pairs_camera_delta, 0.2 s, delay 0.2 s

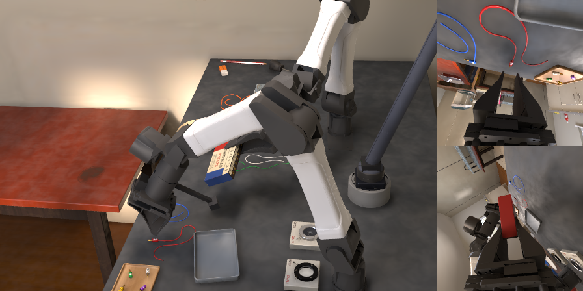R 31 9 1501, -74 66 -15, 54 70 46, 21. L -140 187 1406, -48 73 49, -3 54 -84, 24. Camera 1764, -7 -84 -54

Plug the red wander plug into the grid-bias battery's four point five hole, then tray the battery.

R: rotation rx=+0.0 ry=+0.0 rz=+0.1 grip=-10 | L: position x=+1 y=+22 z=+17 rotation rx=-0.1 ry=+2.2 rz=+0.5
